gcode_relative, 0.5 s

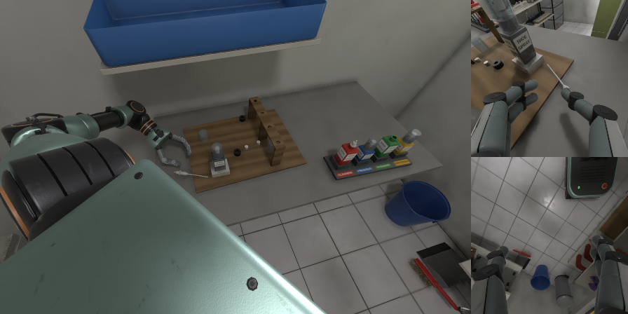R 375 -403 184, 0 0 -100, 0 100 0, 126, tips 0 -75 146, 12 74 147, -12 74 147. L 311 484 59, 13 -80 -58, -98 -1 -21, 36, tips 0 27 145, 12 -26 147, -12 -26 147. Base. Head 40 55. Camera 107 47 691, 44 37 -82, 64 -77 0

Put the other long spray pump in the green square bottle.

T1 G91 G1 X-0.7 Y0.2 Z0.3
T2 G91 G1 X-48.0 Y26.4 Z-20.2 A-7.7 B2.4 C15.4 S36.4
